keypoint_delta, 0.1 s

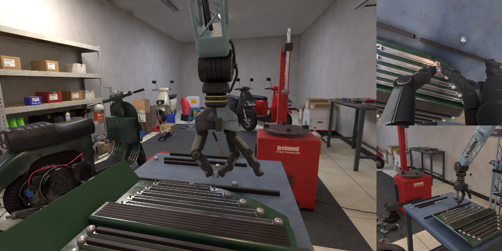R 73 235 596, 0 100 0, 100 0 -1, 13, tips 0 -19 176, 30 111 168, 0 17 178, -30 110 168. Camera 1142, 0 18 98, 100 2 0

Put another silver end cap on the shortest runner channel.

R496500497512500499487500499t500504499i500500500m500495498r500500500
